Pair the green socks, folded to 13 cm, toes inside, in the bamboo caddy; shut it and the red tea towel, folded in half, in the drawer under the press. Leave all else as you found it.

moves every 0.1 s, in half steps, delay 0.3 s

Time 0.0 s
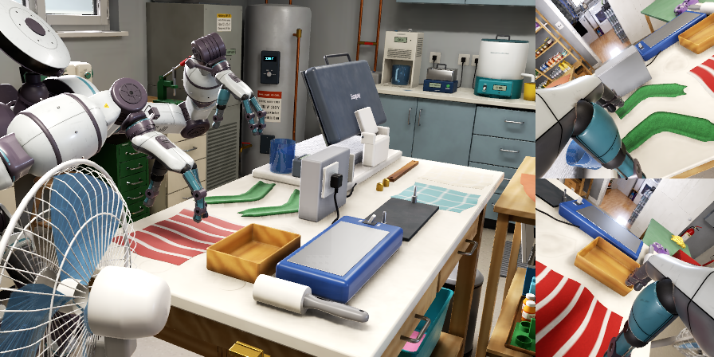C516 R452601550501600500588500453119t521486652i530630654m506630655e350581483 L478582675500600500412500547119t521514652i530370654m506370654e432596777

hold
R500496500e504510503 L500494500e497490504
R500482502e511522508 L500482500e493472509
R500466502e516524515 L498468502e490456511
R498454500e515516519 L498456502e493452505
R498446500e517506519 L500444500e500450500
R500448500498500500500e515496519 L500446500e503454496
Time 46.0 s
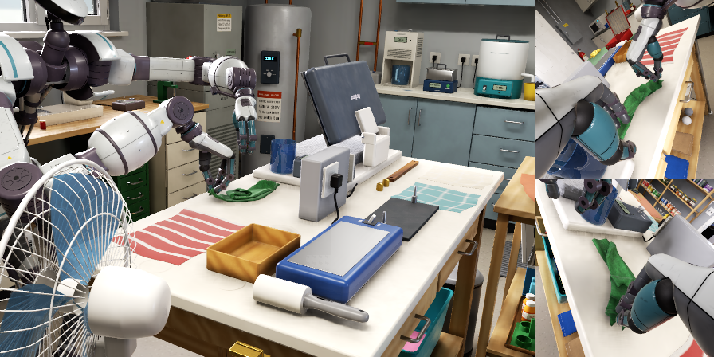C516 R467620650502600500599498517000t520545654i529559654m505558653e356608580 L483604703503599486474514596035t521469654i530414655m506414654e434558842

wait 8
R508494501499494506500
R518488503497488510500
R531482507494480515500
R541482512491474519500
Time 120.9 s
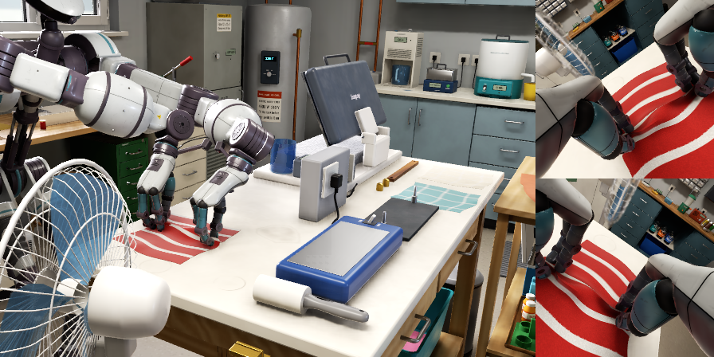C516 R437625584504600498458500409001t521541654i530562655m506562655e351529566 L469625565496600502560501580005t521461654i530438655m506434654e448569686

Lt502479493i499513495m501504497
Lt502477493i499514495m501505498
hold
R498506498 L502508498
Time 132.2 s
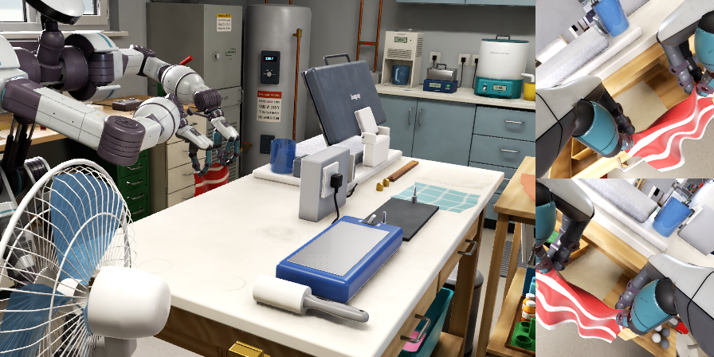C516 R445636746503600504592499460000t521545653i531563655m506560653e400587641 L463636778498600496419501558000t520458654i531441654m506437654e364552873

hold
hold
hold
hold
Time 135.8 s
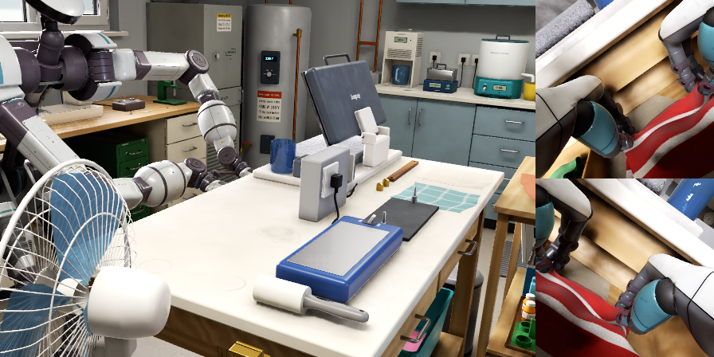C516 R487672722542589482582454465000t521546653i532564655m506561653e375631646 L505672755538589473429547552000t520458654i531441654m506437654e422556851

Rt502516494i498488495m500499499 Lt503481494i498508497m500503498
Rt501505498i498500499m500508501 Lt502492497i499493502m500494500
Rt500493500i499513500m500513501 Lt501503499i499484501m500487500
Rt500488500i499516499m501513500 Lt501508500i499480501m500483501
Rt500486501i499517499m500514501 Lt500512501i499482499
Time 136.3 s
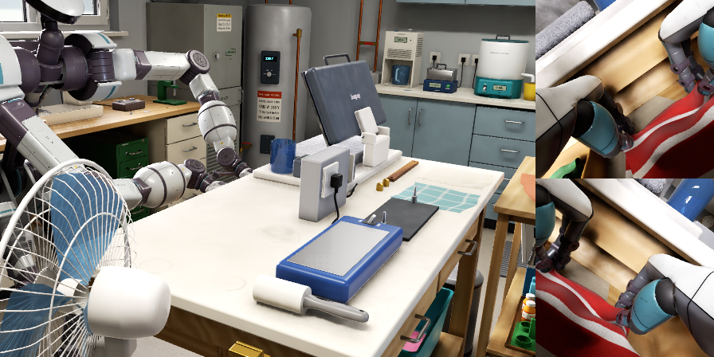C516 R487672722543588481581453466000t521546653i531564655m506561653e374631646 L505672755539588473429547552000t520457654i531440654m506437654e423556850

Rt500493501i499509500 Lt500507500i500490499m500493500
Rt500497500i500502500 Lt500502500
Rt500498500
hold
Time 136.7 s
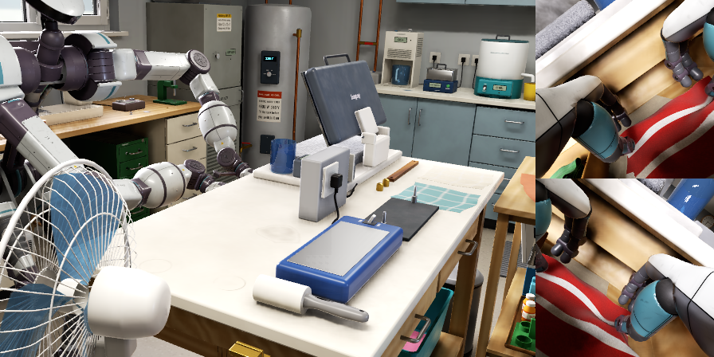C516 R487672721543588481581453466023t521536653i530581654m506578654e374631646 L506672755539588473429548552024t521464653i530420655m505420655e423556850

Rt500497500
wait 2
Rt499497501
hold
R496490501 L498490502
R489474506502502500500 L489472506502500502500
R478452513504502503500 L478452513503500505500e441496544
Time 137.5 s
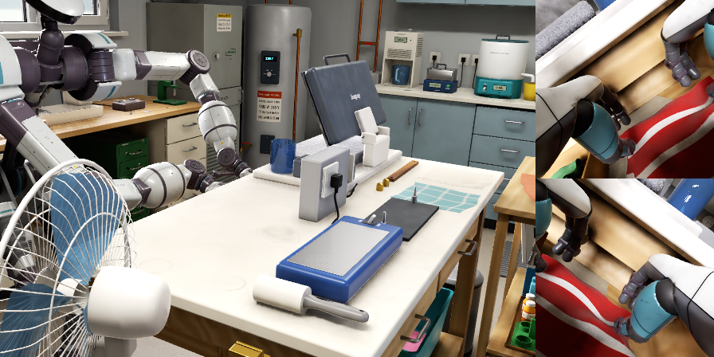C516 R487672721543588481581453466026t522535653i530581655m506581655e374631646 L506672755539588473429548552026t521465653i530419654m506419654e423556850

R467432519503500507500t500501500e509490495 L466434521503500507500e426482547
R462424523504500511500e513486496 L460424526504500511500
R460424524506500513500e512488502 L460422524506500513500
R460428524506500513500t500501500e511490508 L460426522508502513500e439452531
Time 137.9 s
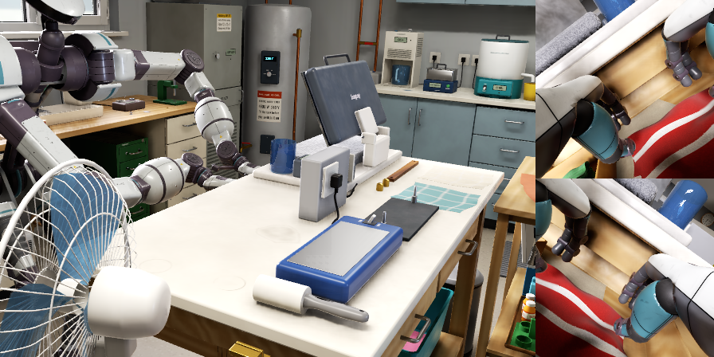C516 R483666723542589482582455465028t521533654i530581655m506581655e374631645 L503666756537589474428545553026t521465653i530419654m506419654e416556855

R462430523506500513500e512490512 L460430522508502513500e448444522
R462432523506500515500e523476506 L462434521506500513500e459432514
R462434523508500515500e536460500 L462436521506500513500e469422507
R464432521508500515500e543448496 L464434521508500513500e471412502
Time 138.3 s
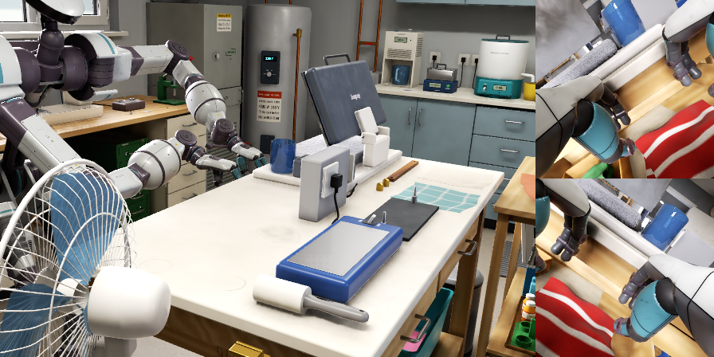C516 R475652727535592486585462464027t521534653i530581655m506581655e376629645 L495652761530593478425537555026t521465653i530419654m506419654e401548863

R464432521508502515500e548436493 L462434521508500515500e475404494
R467438519506502513500e548432493 L467442517508500515500e482404487
R473450516504500513500e539438494 L474452514506500511500
R484470510e525460496 L483472507505500507500
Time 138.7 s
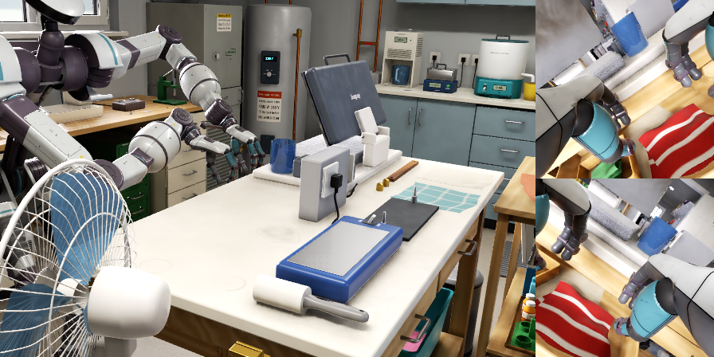C516 R467638732526596491588473462027t521534653i530581655m506581655e382622645 L486638766522596483422528556026t521465653i530419654m506419654e393532866

R493486505501500504500e510482500 L493490503501500504500
Re502498500
L502500502
hold
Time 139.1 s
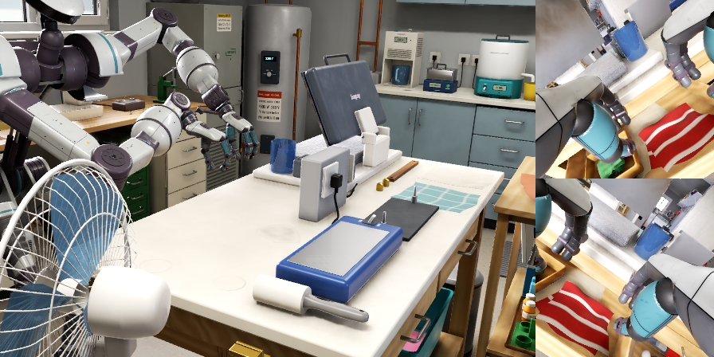C516 R461628735519598494590481461027t521534653i530581655m506581655e390610644 L480627769514598488420519557026t521465653i530419654m506419654e389515863

hold
hold
L500502500
L500504500
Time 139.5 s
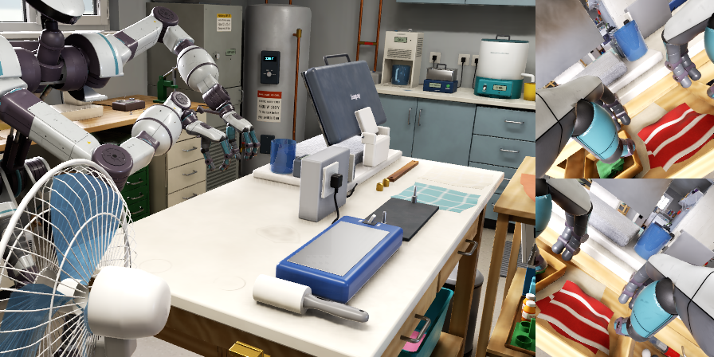C516 R461628735518598495590481461027t521534653i530581655m506581655e390610644 L480627770513598487420518557026t521465653i530419654m506419654e390514863

hold
hold
hold
L500500498500508500500
L501502496500518502500
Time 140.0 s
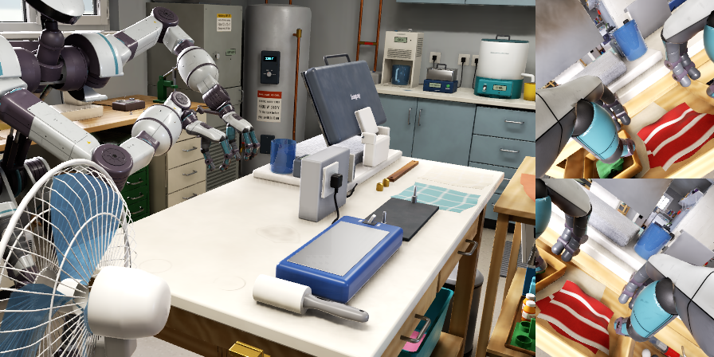C516 R461628735518598495590481461027t521534653i530581655m506581655e390610644 L480628770513598487420518557026t521465653i530419654m506419654e390514863

L501506496500524502500
L503506494498526502500
L503506492498528502500
L501506492497532504500
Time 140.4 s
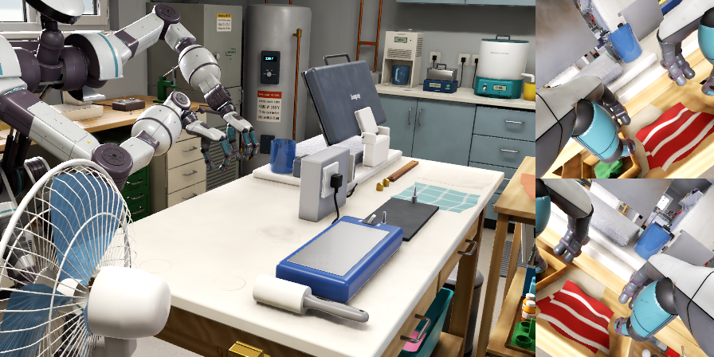C516 R461628735518598495590481461027t521534653i530581655m506581655e390610644 L480628769512598486425518564026t521465653i530419654m506419654e392511861

L501506492497534506500e556458450
L501508492497536506500e553472456
L499508492497538504500
L501508492497538504500
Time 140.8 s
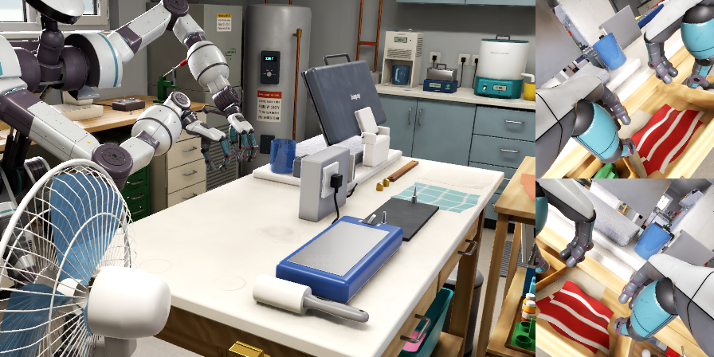C516 R461628735518598495590481461027t521534653i530581655m506581655e390610644 L480629768507598483440518578026t521465653i530419654m506419654e402501852

L501508492499538504500
L501508492499538504500
L502508490497538506500
L502508490497538506500
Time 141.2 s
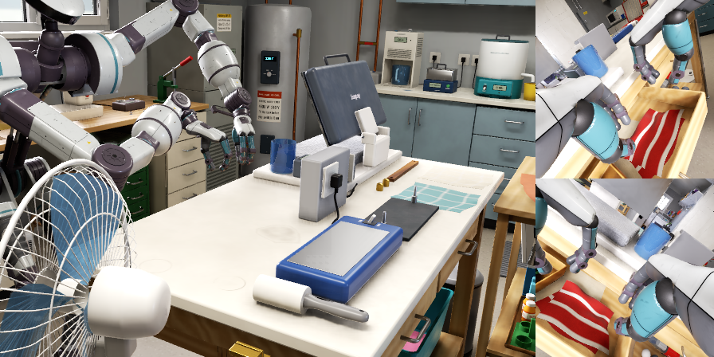C516 R461628735518598495590481461027t521534653i530581655m506581655e390610644 L480631766500598480463518591026t521465653i530419654m506419654e413497844

L501508492497538504500
L501508492497538504500
L502510490499538504500
L502516490499538504500
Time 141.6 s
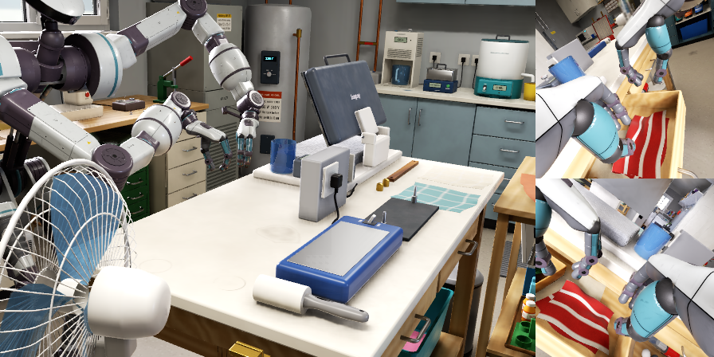C516 R461628735518598495590481461027t521534653i530581655m506581655e390610644 L479632764492598480486519597026t521465653i530419654m506419654e422499838

L502526490499536504500
L501548492497530504500
L501566494497524504500
L500576498
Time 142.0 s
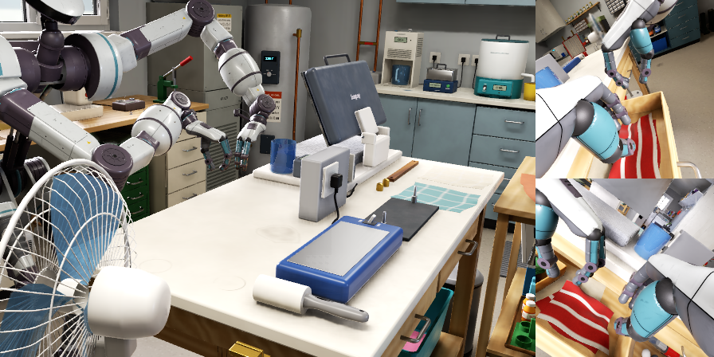C516 R461628735518598495590481461027t521534653i530581655m506581655e390610644 L479635763484597482517521596026t521465653i530419654m506419654e430505834

L502578500
L500578498
L498576498e501584518
L500564500e500570514
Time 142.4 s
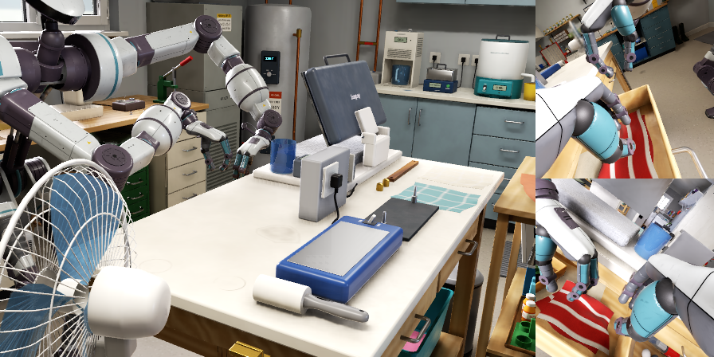C516 R461628735518598495590481461027t521534653i530581655m506581655e390610644 L479647762479596483530522593026t521465653i530419654m506419654e437521834

L500550502500500498500e504542503
L500526500e504520499
hold
L502498498
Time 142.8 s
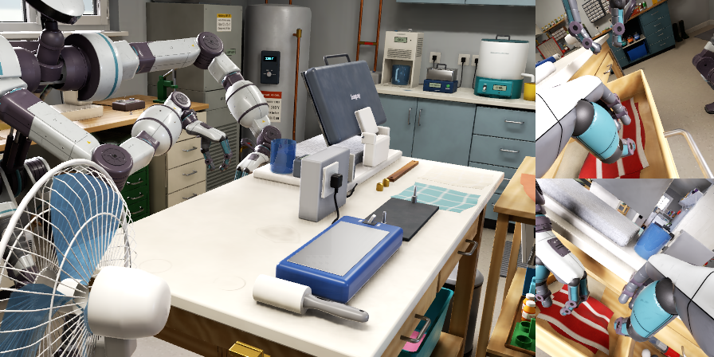C516 R461628735518598495590481461027t521534653i530581655m506581655e390610644 L479662762479596483529522593026t521465653i530419654m506419654e438537836

hold
hold
L493514505
L486528510
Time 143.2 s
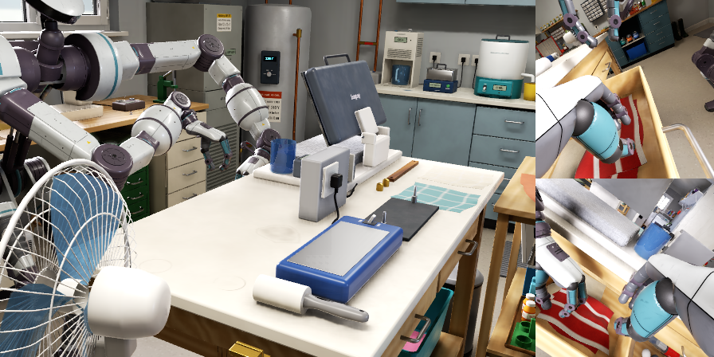C516 R461628735518598495590481461027t521534653i530581655m506581655e390610644 L479666762480597484530522593026t521465653i530419654m506419654e439539836

L486532510
L493526505
L498522502
L500520500
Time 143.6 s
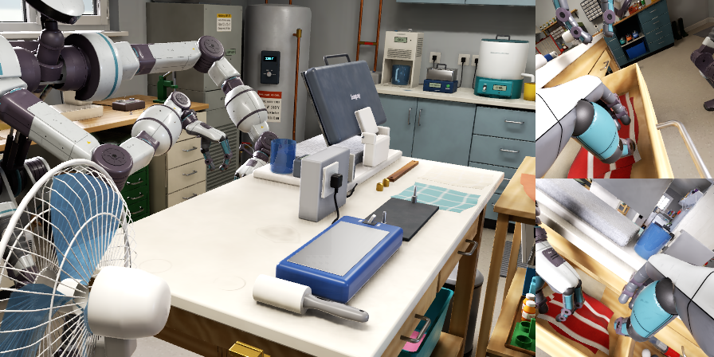C516 R461628735518598495590481461027t521534653i530581655m506581655e390610644 L478669763480597484530522593026t521465653i530419654m506419654e439541836

L500512500
L500504500
hold
hold
